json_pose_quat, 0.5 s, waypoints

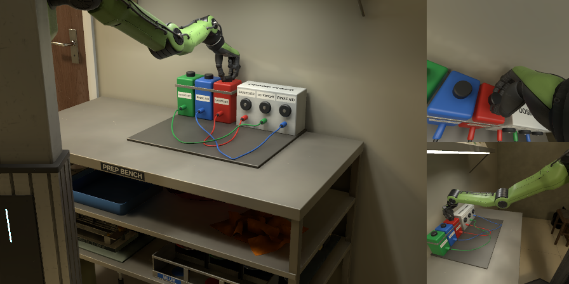R 638 -539 176, -2 -7 -100, 68 -73 4, 26, tips 15 26 124, 24 66 125, 7 67 125, -10 40 58. Base. Camera -1331 -491 654, 94 0 -35, 0 -100 0
{"arm": {"position": [0.638, -0.539, 0.176], "rotation": [0.029, 0.929, 0.367, -0.024], "gripper": 0.026, "thumb": [0.015, 0.026, 0.124], "index": [0.024, 0.066, 0.125], "middle": [0.007, 0.067, 0.125], "ring": [-0.010, 0.040, 0.058]}, "base": [0.000, 0.000, 0.000]}

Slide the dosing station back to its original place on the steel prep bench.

{"arm": {"position": [0.606, -0.515, 0.174], "rotation": [0.028, 0.939, 0.341, -0.030], "gripper": 0.009, "thumb": [0.019, 0.063, 0.108], "index": [0.021, 0.047, 0.118], "middle": [0.005, 0.046, 0.116], "ring": [-0.010, 0.042, 0.056]}, "base": [0.000, 0.000, 0.001]}
